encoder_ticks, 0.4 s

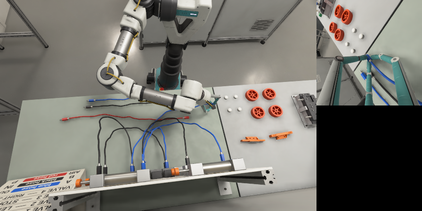R joints 80 22 -85 101 -85 58 -31, 408 208 33, -15 60 -79, 18 -77 -62, 9, tips 0 -13 197, 9 5 198, -8 4 199. Torso joints 292. Base. Camera 797 -125 904, -38 3 -93, -6 100 6
2957,2299,1084,3193,1077,2713,1696,9,0,-13,197,9,5,198,-8,4,199,292,0,0,2048

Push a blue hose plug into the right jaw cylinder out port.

2985,2297,1104,3201,1099,2737,1714,20,0,4,190,-19,-9,184,21,-11,183,292,0,0,2048
